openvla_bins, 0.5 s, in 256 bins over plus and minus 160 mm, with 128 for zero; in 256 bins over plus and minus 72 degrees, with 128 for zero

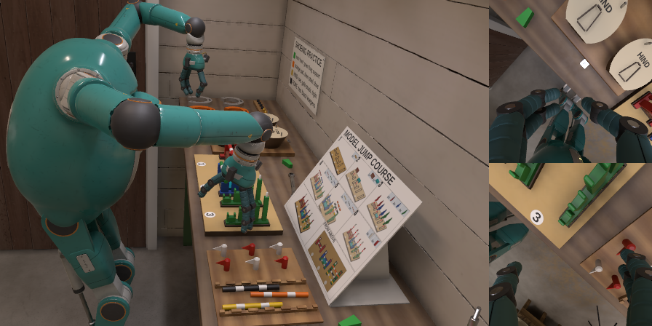R -49 114 1125, -33 83 46, 77 52 -38, 126, tips 0 -76 145, 12 75 146, -12 74 147. L -193 -266 1695, -8 90 43, 80 31 -51, 28, tips 0 23 145, 12 -22 146, -12 -22 147. Base. Camera 685, 9 -90 -42

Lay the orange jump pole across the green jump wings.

177 179 56 146 97 94 255 128 128 128 128 128 128 128 128 128 128 128 128 128 128 128 57 128 128 128 128 128 128 128 128 128 128 128 128
